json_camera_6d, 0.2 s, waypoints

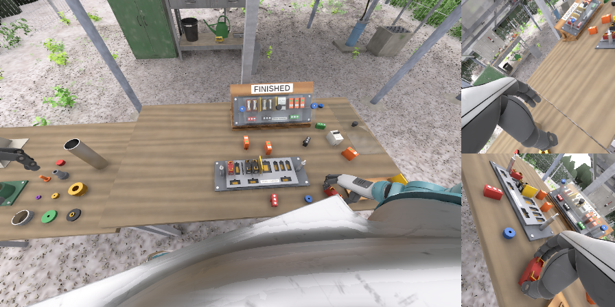R 385 148 569, 0 54 84, -55 -70 45, 49, tips 15 15 124, 21 79 125, 4 79 125. L -487 64 345, 0 54 84, -21 82 -53, 66, tips 15 -6 124, 21 -88 125, 4 -87 125. Base. Head -18 57. Camera 588, 0 -55 -84
{"right": {"position": [0.385, 0.148, 0.569], "rotation": [-0.838, 0.457, -0.299, -0.546, -0.704, 0.454], "gripper": 0.049, "thumb": [0.015, 0.015, 0.124], "index": [0.021, 0.079, 0.125], "middle": [0.004, 0.079, 0.125]}, "left": {"position": [-0.487, 0.064, 0.345], "rotation": [0.978, 0.175, -0.115, -0.209, 0.823, -0.528], "gripper": 0.066, "thumb": [0.015, -0.006, 0.124], "index": [0.021, -0.088, 0.125], "middle": [0.004, -0.087, 0.125]}, "base": [0.000, 0.000, 0.000], "head": [-0.313, 0.993]}

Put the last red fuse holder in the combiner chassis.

{"right": {"position": [0.384, 0.138, 0.555], "rotation": [-0.840, 0.454, -0.297, -0.542, -0.706, 0.455], "gripper": 0.034, "thumb": [0.016, 0.032, 0.122], "index": [0.021, 0.070, 0.124], "middle": [0.004, 0.073, 0.124]}, "left": {"position": [-0.487, 0.064, 0.345], "rotation": [0.978, 0.175, -0.115, -0.209, 0.823, -0.528], "gripper": 0.066, "thumb": [0.015, -0.006, 0.124], "index": [0.021, -0.088, 0.125], "middle": [0.004, -0.087, 0.125]}, "base": [0.000, 0.000, 0.000], "head": [-0.312, 0.993]}
